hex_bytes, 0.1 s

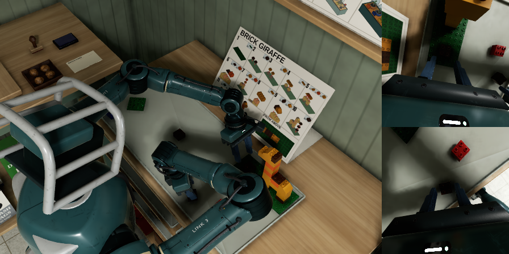R -6 1084 658, 33 94 5, 16 0 -99, 43. L 164 1065 777, 23 94 -25, -75 1 -66, 43. Base. Camera 1140, -1 77 64, 100 1 0

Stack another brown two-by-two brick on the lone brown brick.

8008008008008008009AF70B8567828008008009AF800800800
